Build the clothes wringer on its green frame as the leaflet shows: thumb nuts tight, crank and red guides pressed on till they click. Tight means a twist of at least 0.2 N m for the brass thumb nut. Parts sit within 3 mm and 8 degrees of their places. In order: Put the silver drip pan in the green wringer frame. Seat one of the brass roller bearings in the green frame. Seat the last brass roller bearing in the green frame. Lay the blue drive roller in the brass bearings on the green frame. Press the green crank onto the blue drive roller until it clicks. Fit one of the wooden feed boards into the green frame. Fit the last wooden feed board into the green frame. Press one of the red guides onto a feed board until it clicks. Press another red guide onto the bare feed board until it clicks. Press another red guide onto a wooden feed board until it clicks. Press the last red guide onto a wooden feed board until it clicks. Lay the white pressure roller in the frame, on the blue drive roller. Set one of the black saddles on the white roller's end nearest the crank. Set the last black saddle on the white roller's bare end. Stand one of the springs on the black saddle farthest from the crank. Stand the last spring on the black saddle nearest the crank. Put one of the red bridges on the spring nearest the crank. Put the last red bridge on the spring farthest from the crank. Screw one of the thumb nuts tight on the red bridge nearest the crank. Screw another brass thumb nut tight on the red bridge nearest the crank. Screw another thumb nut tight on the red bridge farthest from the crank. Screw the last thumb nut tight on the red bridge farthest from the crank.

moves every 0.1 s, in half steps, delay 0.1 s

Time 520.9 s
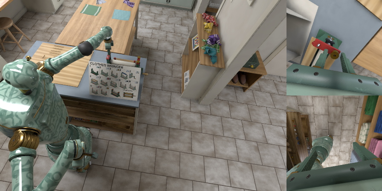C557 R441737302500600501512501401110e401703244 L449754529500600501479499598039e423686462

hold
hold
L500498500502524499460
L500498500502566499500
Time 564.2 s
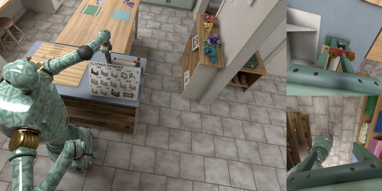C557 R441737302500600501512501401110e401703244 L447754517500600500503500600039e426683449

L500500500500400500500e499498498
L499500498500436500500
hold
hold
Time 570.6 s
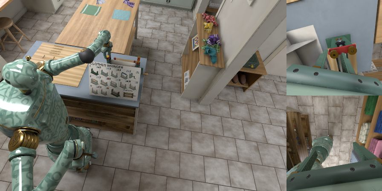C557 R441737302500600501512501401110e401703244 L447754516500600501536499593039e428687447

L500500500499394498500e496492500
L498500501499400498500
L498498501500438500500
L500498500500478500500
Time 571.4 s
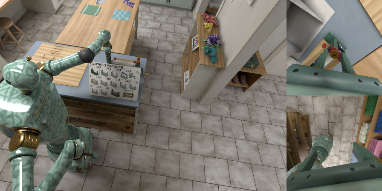C557 R441737302500600501512501401110e401703244 L447754516501600500461500592039e427686447

L500500500500584500500
L500500500501604502500
L500500500501608502500
L500500500500610500500
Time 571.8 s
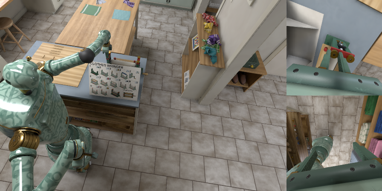C557 R441737302500600501512501401110e401703244 L447754516500600500511500599023e428687447

L500500500500610500500
L500500500500608500500
L500498500500608500500
L500498500500608500500
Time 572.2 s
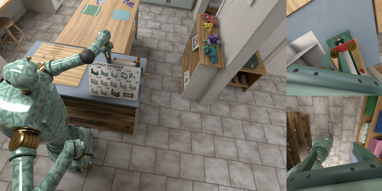C557 R441737302500600501512501401110e401703244 L447754516500600501579499561023e428689447

L500498500501608502500
L500498500501608502500
L500498500500610500500
L500498500500610500500
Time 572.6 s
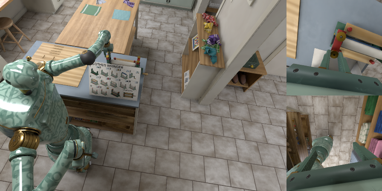C557 R441737302500600501512501401110e401703244 L447754516500600501597500476023e429691446

L500498500501608502500
L498498501501608502500
L500498500501608502500
L500498500503608501500
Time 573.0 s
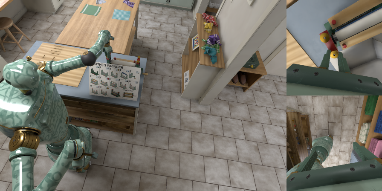C557 R441737302500600501512501401110e401703244 L447754516500600500550500414022e430693446

L500498500502610499500
L500498500500610500500
L498498501500608500500
L498498501500608500500
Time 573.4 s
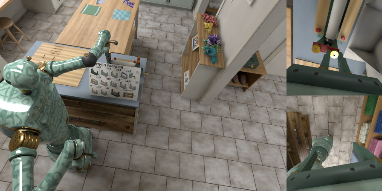C557 R441737302500600501512501401110e401703244 L447754516501600500473500404022e430696446

L498498501501608502500
L500498500501608502500
L500498500500610500500
L498496501500608500500
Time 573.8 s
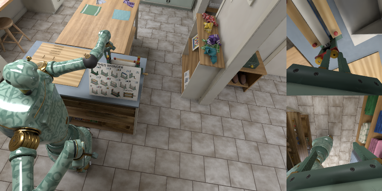C557 R441737302500600501512501401110e401703244 L447754516500600500417500444022e431698446

L498496501502608499500
L498496501502608499500
L498496501503600501500
L498496501503564501500
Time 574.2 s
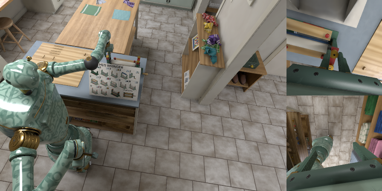C557 R441737302500600501512501401110e401703244 L447754516500600500404500529022e432703445

L498496501500524500500
L498496501500504500500
hold
L498496501500492500517
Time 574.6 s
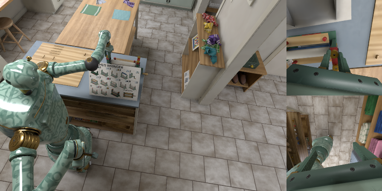C557 R441737302500600501512501401110e401703244 L447754516500600500412500547022e432704446

L498496501500456500500
L500500500500416500500
L500502500500398500500e496482497
L499500498500394500500
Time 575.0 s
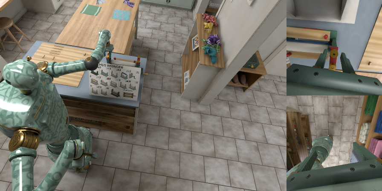C557 R441737302500600501512501401110e401703244 L447754516500600500402500518039e432702446

L497498499500394500500
L498500501501394502500
L500500500500394500500
L500500500500392500500
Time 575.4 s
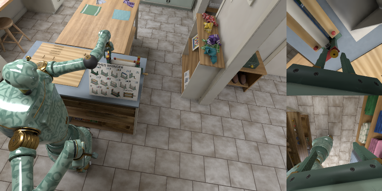C557 R441738302500600501512501401110e401703244 L447754516499600500423500436039e431698446

L498498501500392500500
L498498501500394500500e496484500
L500498500502394499500
L500500500500394500500
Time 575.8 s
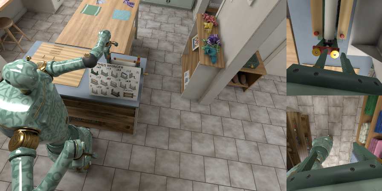C557 R441737302500600501512501401110e401703244 L447754516500600500482500402039e430696446

L499500498500394500500
L500500500500394500500
L498498501500394500500
L498498501500394500500e496486502
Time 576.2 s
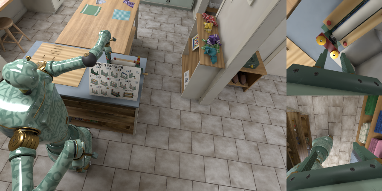C557 R441738302500600501512501401110e401703244 L447754516499600500557500418039e430694446

L498500501502392499500
L500500500502394499500
L499500498500394500500
L500498500500394500500
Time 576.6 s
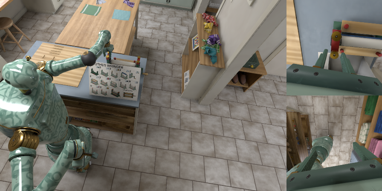C557 R441737302500600501512501401110e400703244 L447754516499600501598501482039e429692446

L498498501502394499500
L498500501502394499500e496490502
L500500500499392498500
L500498500501392497500
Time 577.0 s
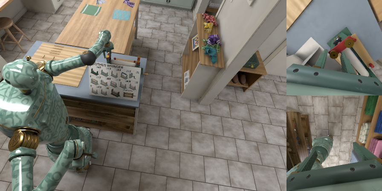C557 R441738302500600501512501401110e401703244 L447754516499600501582500557039e429691447

L498498501500394500500
L498500501500394500500
L500500500500394500500
L500500500502400499500e496490497
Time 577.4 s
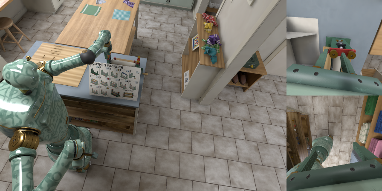C557 R441737302500600501512501401110e401703244 L447754516500600500518500598039e428690447

L500498500502438499500
L497498499500476500500
hold
hold
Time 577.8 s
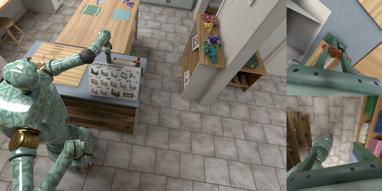C557 R441737302500600501512501401110e401703244 L447754516500600500470500595039e428688447

L500500500500508500460
L500500500500544500500
L500498500500584500500
L499498503500604500500
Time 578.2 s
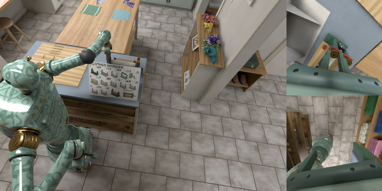C557 R441738302500600501512501401110e401703244 L447754516500600500491500600023e428689447

L499498503500608500500
L498498501500608500500
L498498501500608500500
L498498501500608500500
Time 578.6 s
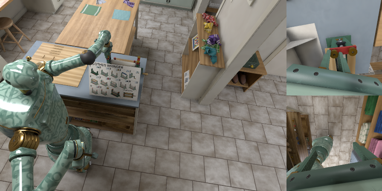C557 R441737302500600501512501401110e401703244 L447754516500600500565500576023e429691447

L499498503500606500500
L499498503500606500500
L501498502500608500500
L500498500500608500500
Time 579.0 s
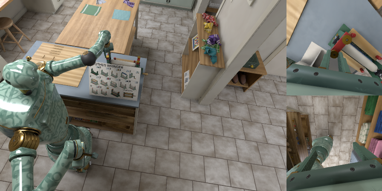C557 R441738302500600501512501401110e401703244 L447754516500600500600500509023e430693446

L501498502500608500500
L500498500500608500500
L500498500500608500500
L500498500500606500500
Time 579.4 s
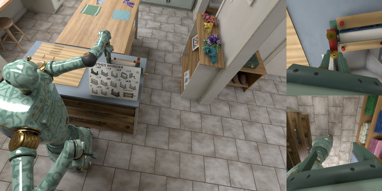C557 R441737302500600501512501401110e401703244 L447754516500600500576500435023e430695446

L500498500500606500500
L500498500500606500500
L500498500500606500500
L500498500500608500500
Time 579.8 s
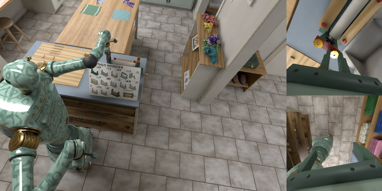C557 R441737302500600501512501401110e401703244 L447754516500600500518500402022e431698446

L500498500500608500500
L500496500501608502500
L500496500501606502500
L500496500500606500500
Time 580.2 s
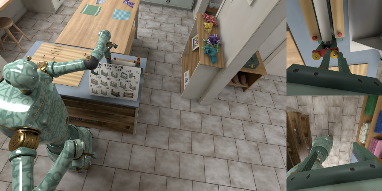C557 R441737302500600501512501401110e401703244 L447754516499600500435500424023e432702445

L500496500500606500500
L500496500500606500500
L500496500500608500500
L500496500500608500500
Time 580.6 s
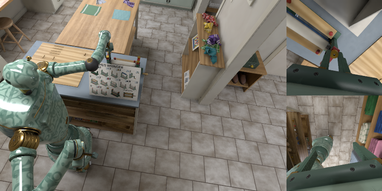C557 R441737302500600501512501401110e401703244 L447755516500600500402500482022e432705445

L500496500500600500500
L500496500500562500500
L500496500500524500500
hold
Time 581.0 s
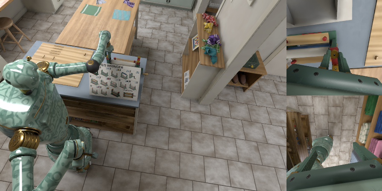C557 R441737302500600501512501401110e401703244 L447755516500600500412500548022e432709446

hold
L500496500502454499517
L500496500502410499500
L499496498500392500500
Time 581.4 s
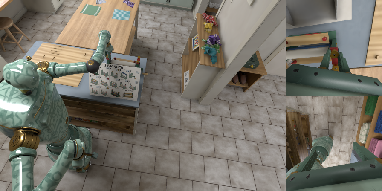C557 R441737302500600501512501401110e401703244 L447754516500600501405500530038e432708445

L497500499500392500500
L498500501500394500500
L498500501500394500500
L500500500500392500500e496476502
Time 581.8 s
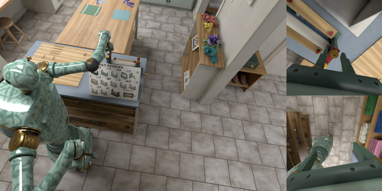C557 R441738302500600501512501401110e401703244 L447754516500600501407500462039e432705445

L500498500500392500500
L497498499500394500500
L497500499500394500500
L500500500502394499500
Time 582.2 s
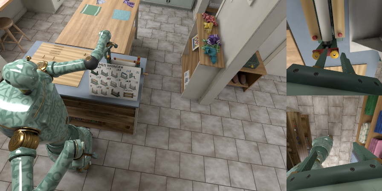C557 R441737302500600501512501401110e401703244 L447754516499600500462500408039e432701445

L500500500502394499500
L498498501500394500500
L498498501499394498500
L498500501499394498500
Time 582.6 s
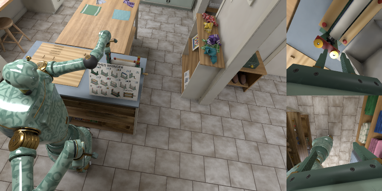C557 R441738302500600501512501401110e401703244 L447754516499600501538501408039e431698445

L500500500500394500500
L500500500500394500500e496484500
L500498500502392499500
L499498498502392499500
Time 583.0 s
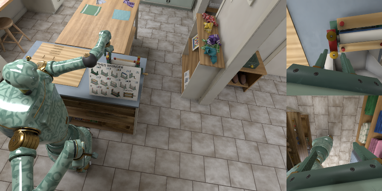C557 R441738302500600501512501401110e401703244 L447754516499600500592501461039e430695446

L499498498500394500500
L500500500500394500500
L498500501502394499500
L498500501502394499500
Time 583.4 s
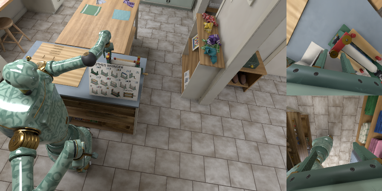C557 R441737302500600501512501401110e401703244 L447754516499600500592501538039e430693446

L500498500501394497500
L500498500500394500500e495486503
L498500501500394500500
L500500500502394499500
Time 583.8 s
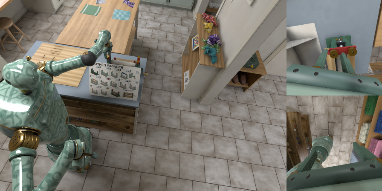C557 R441737302500600501512501401110e401703244 L447754516499600500538500592039e429692447

L500500500502400499500
L500498500500436500500
hold
hold
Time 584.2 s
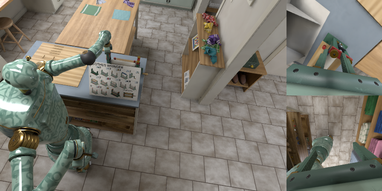C557 R441738302500600501512501401110e400703244 L447754516499600500472500596039e429691447

hold
L499498498500524500460
L499500498500564500500
L498500501500594500500
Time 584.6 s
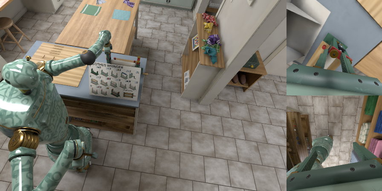C557 R441737302500600501512501401110e400703244 L447754516499600500479500598025e429691447

L498500501500606500500
L498500501500608500500
L498500501498608501500
L499498503498608501500
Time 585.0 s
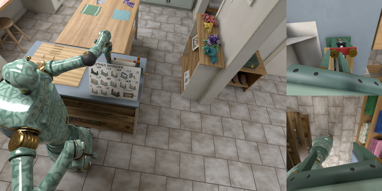C557 R441738302500600501512501401110e400703244 L447754516500600501558500582024e430693446

L499498503500606500500
L499498503500606500500
L501498502500606500500
L501498502500608500500
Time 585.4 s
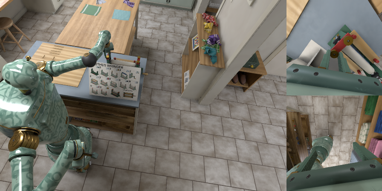C557 R441738302500600501512501401110e400703244 L447754516500600500596500527023e430695446

L501498502500608500500
L501498502500606500500
L501498502502606499500
L500498500502608499500
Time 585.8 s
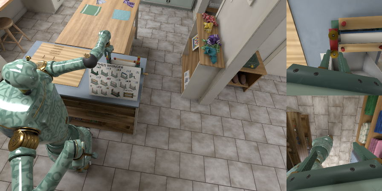C557 R441737302500600501512501401110e401703244 L447754516499600499587500451023e431698446

L500498500500608500500
L502498499501606502500
L502498499500606500500
L502496499500608500500
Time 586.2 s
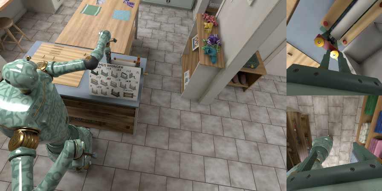C557 R441737302500600501512501401110e401703244 L446755516499600500527500404023e432701445

L502496499500608500500
L502496499500608500500
L502496499500606500500
L500496500500606500500
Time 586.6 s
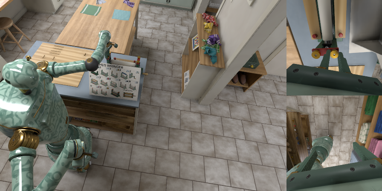C557 R441737303500600501512501401110e401703244 L447755516499600500450499413023e432705446

L500496500500608500500
L500496500500606500500
L502496499500606500500
L500496500500608500500
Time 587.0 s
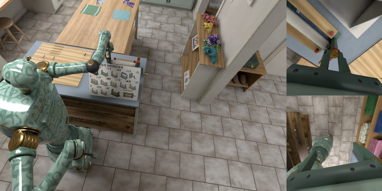C557 R441737302500600501512501401110e400703244 L447755516499600500403499474023e432710446

L499496498502608499500
L499496498502582499500
L499496498501542502500
hold
